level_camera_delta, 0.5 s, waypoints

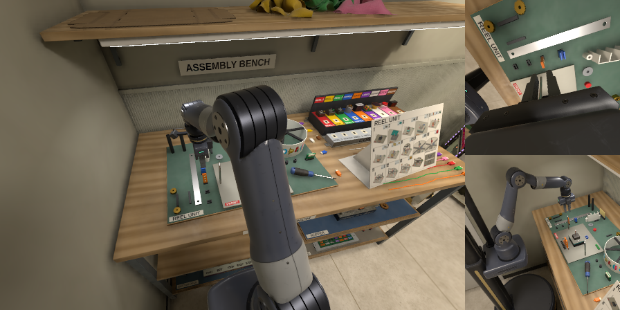R -117 541 514, 1 100 -1, -25 1 97, 19. Base. Camera 688, 0 70 72, 100 0 0

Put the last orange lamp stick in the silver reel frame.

R499582500500502501500 B500500500
